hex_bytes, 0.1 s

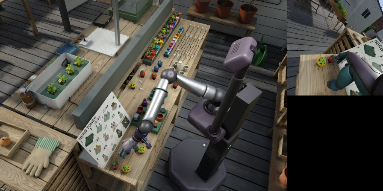R -54 1332 675, 1 100 0, -90 1 -43, 69, tips 15 5 124, 24 88 125, 6 89 125, -10 40 66, -22 39 59. Base. Camera 1461, 2 75 66, 100 -3 0

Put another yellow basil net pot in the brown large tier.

86185684A800800800491800800800800800800800800800800800800800800800800800800
